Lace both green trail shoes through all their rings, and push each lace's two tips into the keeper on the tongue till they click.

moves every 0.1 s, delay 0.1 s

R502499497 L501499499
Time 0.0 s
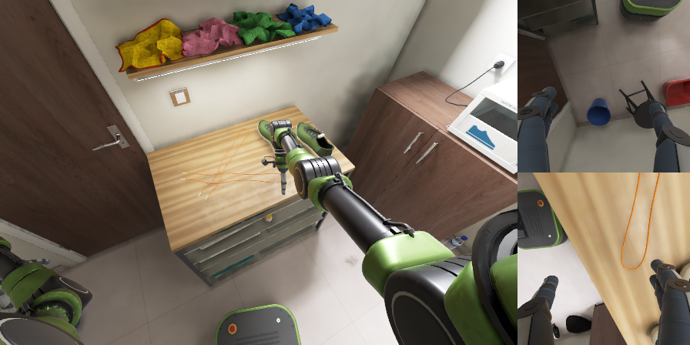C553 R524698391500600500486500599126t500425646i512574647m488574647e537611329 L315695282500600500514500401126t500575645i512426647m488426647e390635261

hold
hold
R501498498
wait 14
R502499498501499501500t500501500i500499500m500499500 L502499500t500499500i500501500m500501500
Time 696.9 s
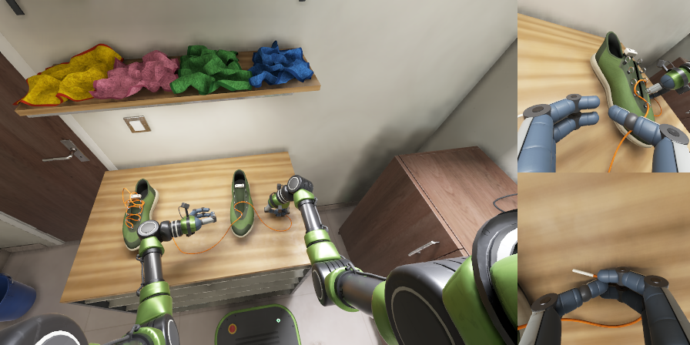C553 R521725360500600500600500503000t500497628i512501630m488500630e549652276 L451701350555550567583459462010t500514629i512487631m488487631e439656244

R499472500502497500500
R499457500503494501500
R498444501504492501500
R496433502505490502500
R492429502506488502500
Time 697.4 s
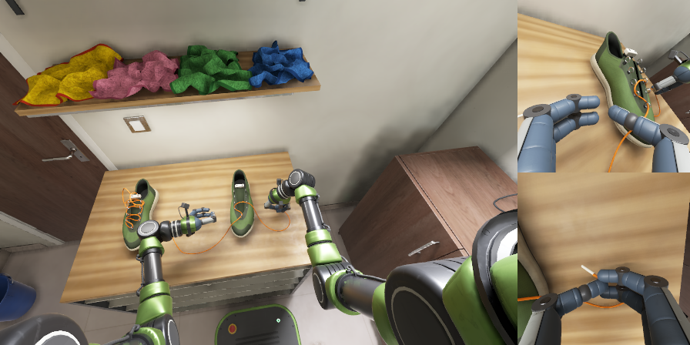C553 R520712360499600503600501508000t500497628i512501630m488500630e549653274 L451701350555550567583459462010t500514629i512487631m488487631e439656244

R480432503508484502500
R465442503510480502500
R449460504512477501500
R438478505513476501500
R438494505511481501500
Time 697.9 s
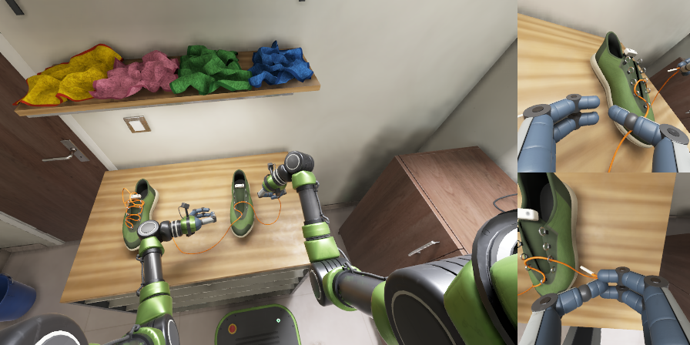C553 R510687362495599514595501531000t500497628i512501630m488500630e547652277 L451701350555550567583459462010t500514629i512487631m488487631e439656244

R444503505508487501500
R455507504504493501500
R465508504
R478506503
hold
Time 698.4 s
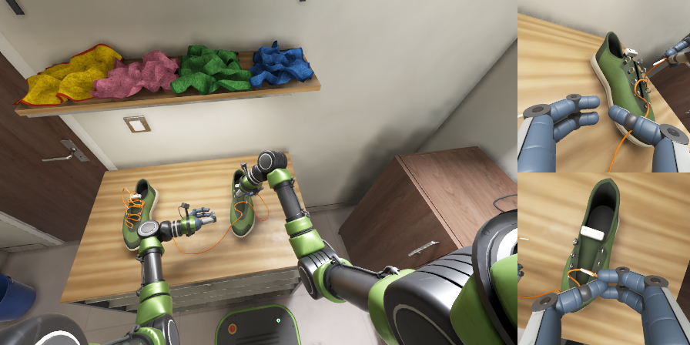C553 R489687365491597523588497547000t500497628i512501630m488500630e540650281 L451701350555550567583459462010t500514629i512487631m488487631e439656244

hold
hold
hold
hold
R500505502500503500500
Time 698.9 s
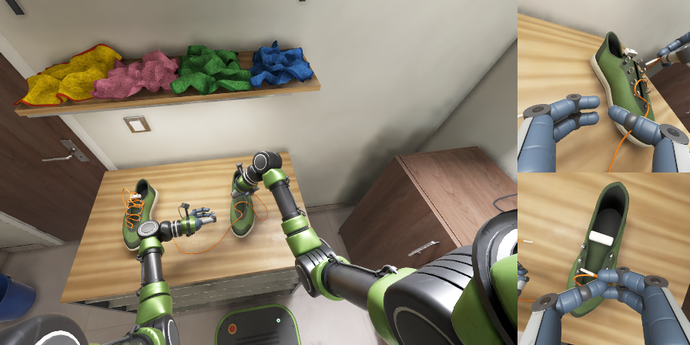C553 R486688365490597523588497548000t500497628i512501630m488500630e539650282 L451701350555550567583459462010t500514629i512487631m488487631e439656243

R498511504500505500500
R497513504500505500500
R496512502
R497508500
hold
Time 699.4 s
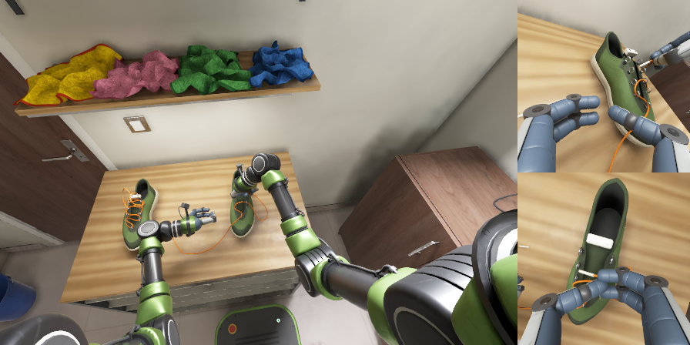C553 R485692367492597523590497544000t500497628i512501630m488500630e539649282 L451701350555550567583459462010t500514629i512487631m488487631e439656243

hold
hold
R501499499
hold
R501500499
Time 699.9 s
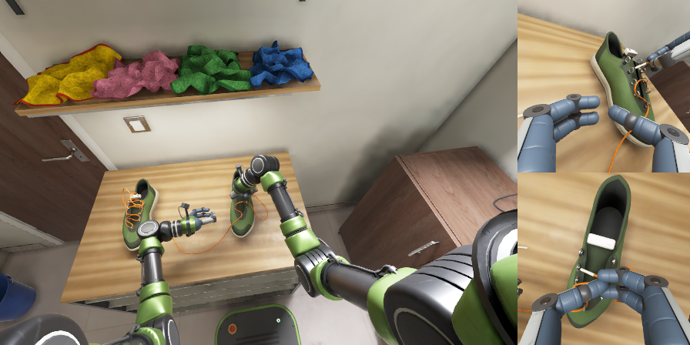C553 R484693367492597523590497543000t500497628i512501630m488500630e539649282 L451701350555550567583459462010t500514629i512487631m488487631e439656244

R500502499
R498504499
R497504499
R496504499
R495503499
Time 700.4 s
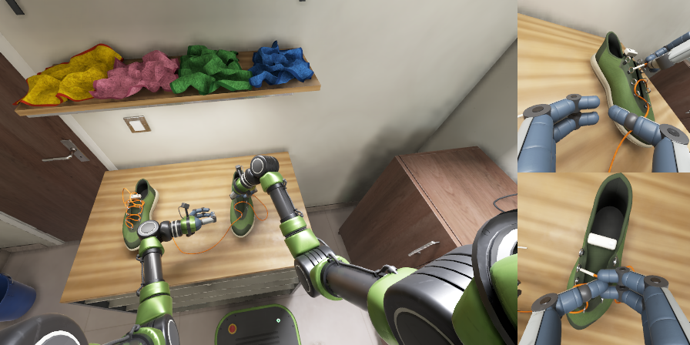C553 R484694367492597523590497543000t500497628i512501630m488500630e539649282 L451701350555550567583459462010t500514629i512487631m488487631e439656244

R496502498
hold
hold
R500500499
hold
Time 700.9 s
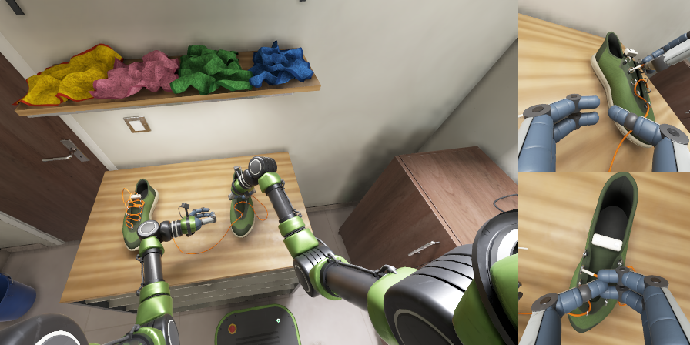C553 R482695367492597523590497543000t500497628i512501630m488500630e538649282 L451701350555550567583459462010t500514629i512487631m488487631e439656243

hold
hold
hold
R499500498500501499500
R498501498500503497500
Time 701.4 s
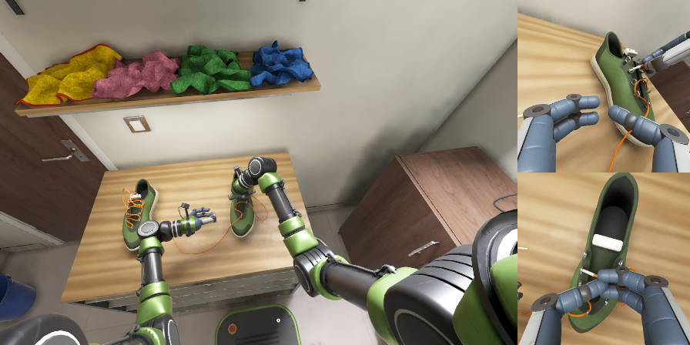C553 R482695367492597523590497543000t500497628i512501630m488500630e538649282 L451701350555550567583459462010t500514629i512487631m488487631e439656243

R497502498500505496500
R497502498500506495500
R497502498500506495500
R497502497500506495500
R496502497500507495500
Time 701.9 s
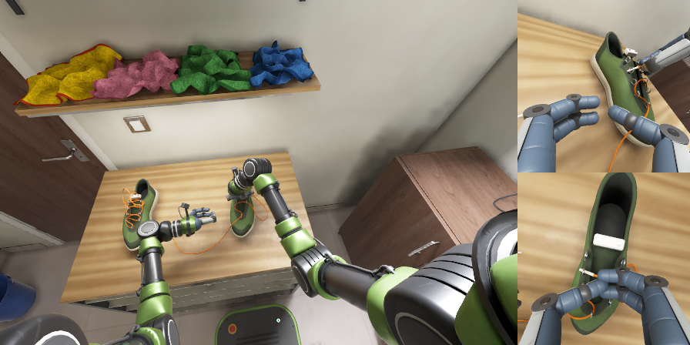C553 R481696366499597523593492537000t500497628i512501630m488500630e537649282 L451701350555550567583459462010t500514629i512487631m488487631e439656244

R495502497500507494500
R493502498500507494500
R492502498500506495500
R494501499
R497500499501502498500
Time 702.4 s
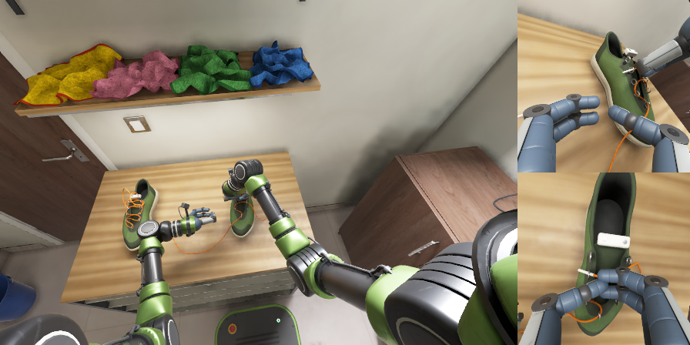C553 R479698366509597523595485528000t500497628i512501630m488500630e534648283 L451701350555550567583459462010t500514629i512487631m488487631e439656244

hold
hold
R501500498500500500500
hold
hold
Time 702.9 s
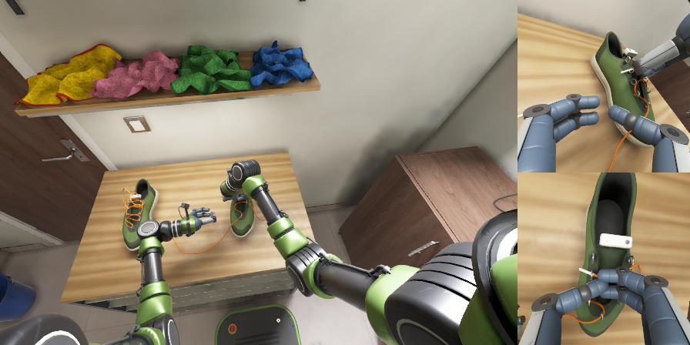C553 R478698366510597523595483527000t500497628i512501630m488500630e533648283 L451701350555550567583459462010t500514629i512487631m488487631e439656244

hold
hold
R501500499
hold
hold
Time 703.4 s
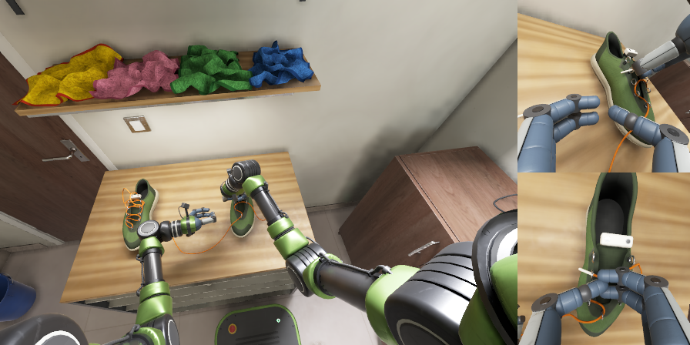C553 R478698365510597523595483527000t500497628i512501630m488500630e533648283 L451701350555550567583459462010t500514629i512487631m488487631e439656243

hold
hold
hold
R500498499499502494500
R500498499497503488500
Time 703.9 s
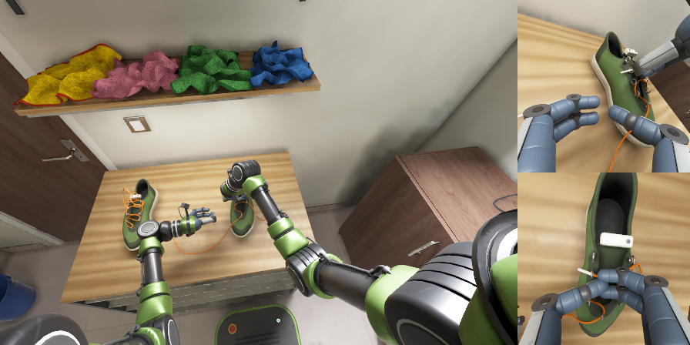C553 R478698365510597523595483527000t500497628i512501630m488500630e533648283 L451701350555550567583459462010t500514629i512487631m488487631e439656244

R499497499496505481500
R498496499496506477500
R499496499496509476500
R499496498496512479500
R499497498497517487500
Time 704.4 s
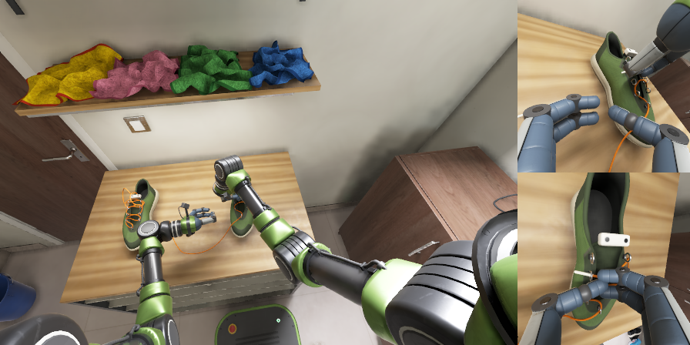C553 R479697365538591516589459521000t500497628i512501630m488500630e525643289 L451701350555550567583459462010t500514629i512487631m488487631e439656243

R500498498500520496500
R501500498504516508500
R502501498508509518500
R503502498510504525500
R503502498511500526500
